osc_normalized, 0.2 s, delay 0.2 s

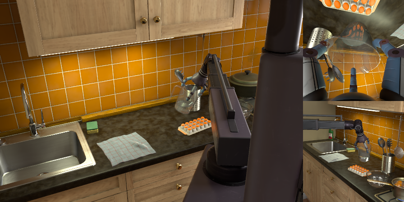R 383 -788 209, 50 -14 -86, 73 60 32, 112, tips 0 -63 147, 54 31 147, -59 34 148. Camera -28 785 900, 35 -84 -42, -93 -37 -4

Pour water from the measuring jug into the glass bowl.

[-0.233, -0.125, 0.107, 0.044, -0.163, 0.111, -0.38, 0.000, 0.000, 0.000, 0.000, 0.000, 0.000, 0.000, 0.000, 0.000]
